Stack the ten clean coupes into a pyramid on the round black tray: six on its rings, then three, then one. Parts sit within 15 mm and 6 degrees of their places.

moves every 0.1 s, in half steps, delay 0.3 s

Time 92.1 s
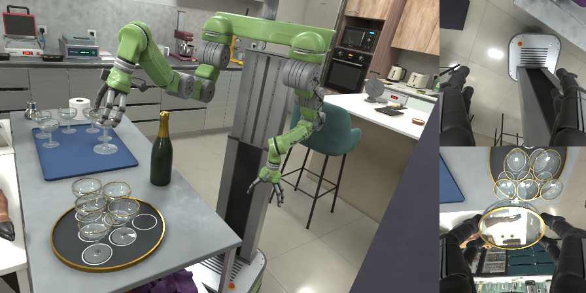C524 R425586470470594483551500414083t518449647i518548647m482545647r482450647e472571538 L577684536500600500413500550126t518574647i518426647m482426647r482574647e627605592

R583580501
R563594502
R539596504
R522586504
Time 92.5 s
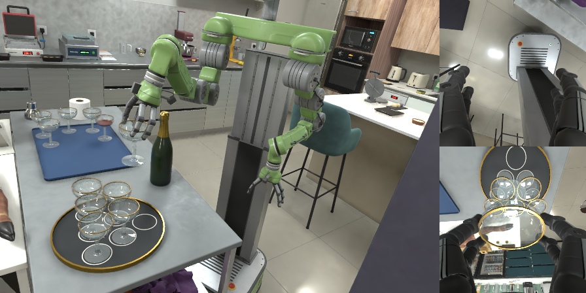C524 R447594468470594483551500414083t518449647i518548647m482545647r482450647e484577541 L577684536500600500413500550126t518574647i518426647m482426647r482574647e627605592

R508562503
R503540503
R501516504
R501504504
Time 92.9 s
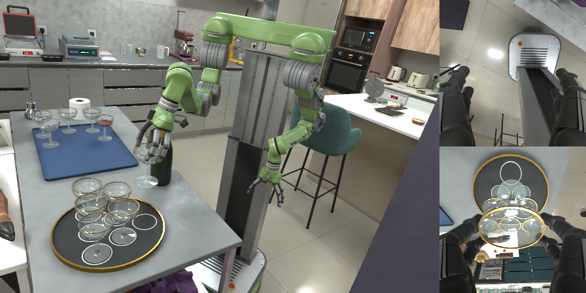C524 R457613468470594483550500414083t518449647i518548647m482545647r482450647e489591545 L577684535500600500413500550126t518574647i518426647m482426647r482574647e626605592

hold
hold
hold
hold
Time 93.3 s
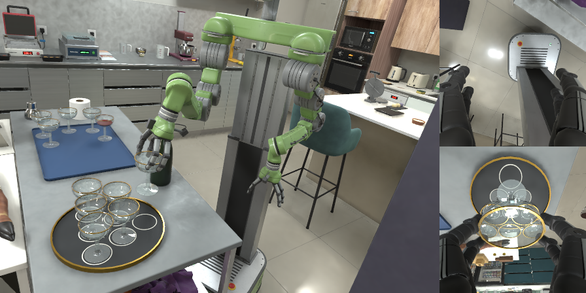C524 R457618468470594483551500414083t518449647i518548647m482545647r482450647e490595546 L577684536500600500413500550126t518574647i518426647m482426647r482574647e626605592

R499498504
hold
R499498504
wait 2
R498520506
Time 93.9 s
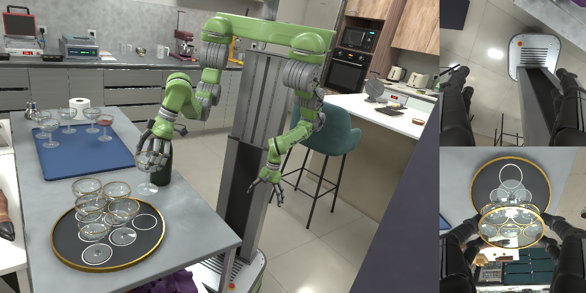C524 R457618468470594483551500414083t518449647i518548647m482545647r482450647e490595546 L577684536500600500413500550126t518574647i518426647m482426647r482574647e626605592

R497546508
R497576508
R499592504
R499604504
R501600503
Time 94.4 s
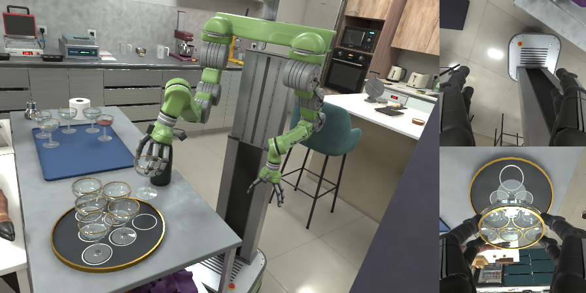C524 R456625469470594483551500414083t518449647i518548647m482545647r482450647e490598547 L577684536500600500413500550126t518574647i518426647m482426647r482574647e626605592

R501584503
R501564503
R501542503
R501524503t500508500i501484499m501486499r501518499
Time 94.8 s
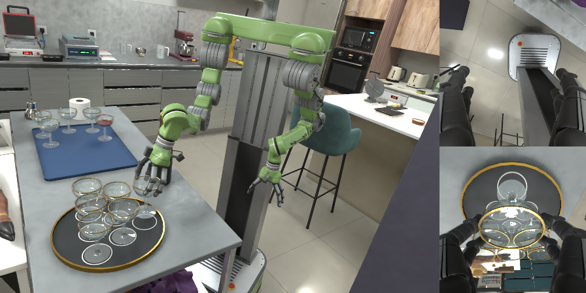C524 R456645469471594483551500414083t518449647i518548647m482545647r482450647e490608551 L577684536500600500413500550126t518574647i518426647m482426647r482574647e626605592

R499510502t500503500i500495500m500495500r500506500
Rt500499500i500501500m500501500r500499500
R499502502t500499500i500501500m500501500r500499500
Rt500498500i500502500m500502500r500499500
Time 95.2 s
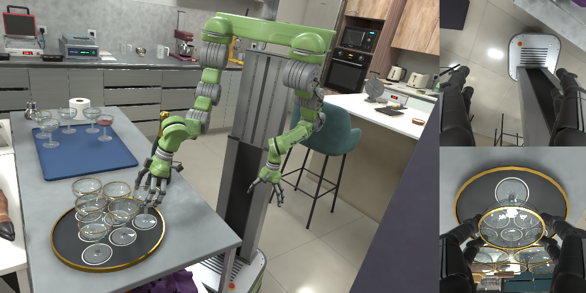C524 R456654469470594483551500414083t519449647i518548647m482545647r482450647e491612553 L577684536500600500413500550126t518574647i518426647m482426647r482574647e626605592

Rt500498500i500502500m500502500r500498500
R501498503t500495500i500506500m500507500r500495500
R501488503t500492500i500510500m500512500r500490500
R501472503t500494500r500493500
R499448502r500497500
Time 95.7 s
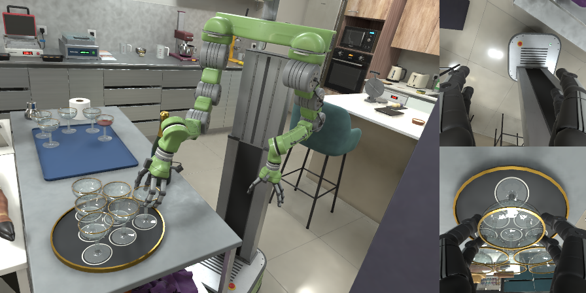C524 R456654469470594483551500414088t519446647i518550647m482548647r482447646e491612553 L577684536500600500413500550126t518574647i518426647m482426647r482574647e626605592

R499424502e498466489 Le500498500
R499402502
R499390502500502500500
R497386503t500501500
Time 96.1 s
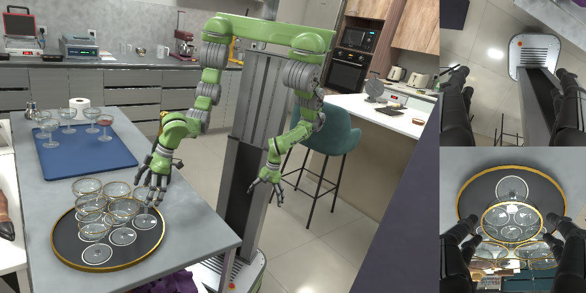C524 R456649469470594483551500414104t519439647i518560647m482559647r482439647e491610553 L577684536500600500413500550126t518574647i518426647m482426647r482574647e626605592

R494382504
R490382505
R488382504
R483382506500502500500
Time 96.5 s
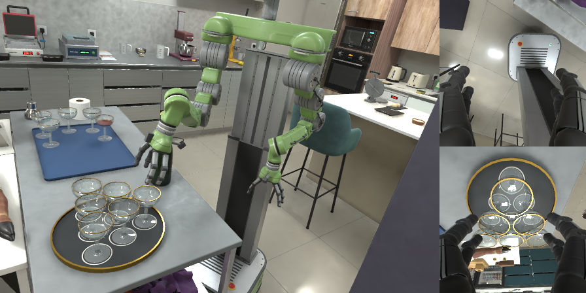C524 R456628469470594482550500413105t519439647i518560647m482560647r482440647e490601549 L577684536500600500413500550126t518574647i518426647m482426647r482574647e626605592

R478384509e489400490 Le502500501
R468388512502504501500e485390499 Le502500501
R457396518502504501500e480400501 Le502500501
R440420523500506500500
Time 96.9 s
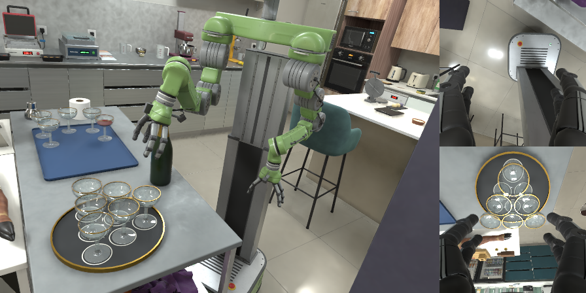C524 R453604470470594483550500413104t519440647i518560647m482560647r482440647e488586544 L577684536500600500413500550126t518574647i518426647m482426647r482574647e626605592

R428450527500508500500
R413474534500510500500
R400484540500510500500
R394488546500510500500
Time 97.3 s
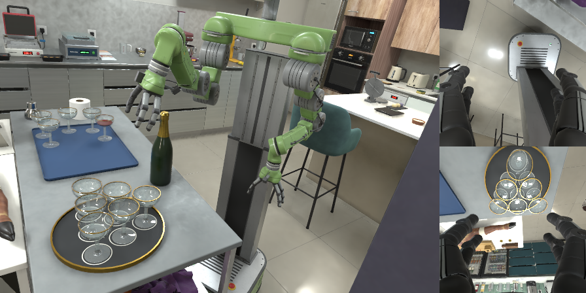C524 R445583473470594484547500412104t519440647i518560647m482560647r482440647e484567544 L577684536500600500413500550126t518574647i518426647m482426647r482574647e627605592

R394488551499510502500
R397488556499512502500
R398488558499512502500
R401488560499512502500
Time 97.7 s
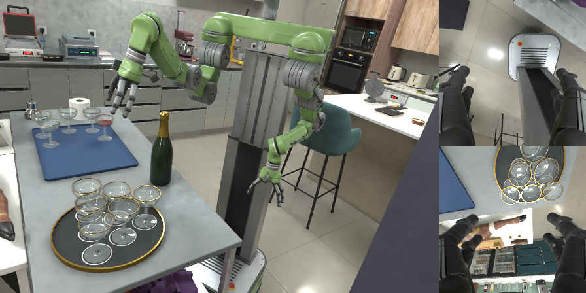C524 R425579480469594486541500409104t519440647i518560647m482560647r482440647e474563545 L577684536500600500413500550126t518574647i518426647m482426647r482574647e626605592

R403488562500512500500e452484521 Le502500501
R405488567500512500500e449482522
R408486571499514502500e449486524
R411486574499514502500e451490524
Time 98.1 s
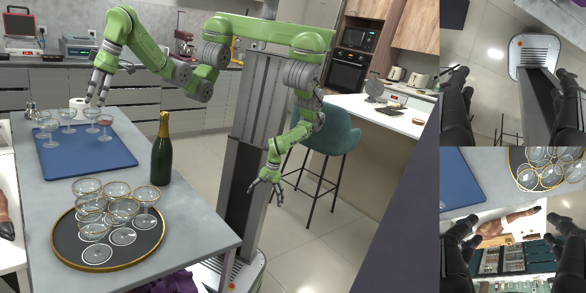C524 R404577491468594489533500406104t519440647i518560647m482560647r482440647e463562548 L577684536500600500413500550126t518574647i518426647m482426647r482574647e626605592

R414486577499512502500e452486527
R417486580499512502500e455484530 Le500500500
R422486584499514502500
R425486588502514501500
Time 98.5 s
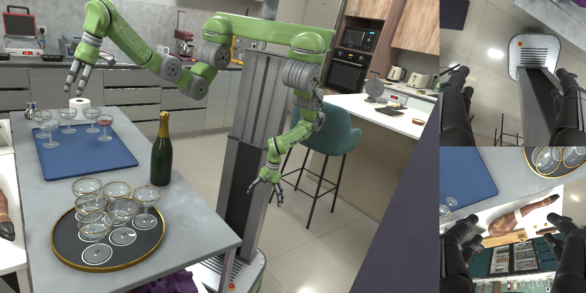C524 R384575505467594492524500403104t519440647i518560647m482560647r482440647e453559553 L577684536500600500413500550126t518574647i518426647m482426647r482574647e626605592

R429484589502514501500
R434486593499514502500
R439486597499514502500
R443486603499514502500
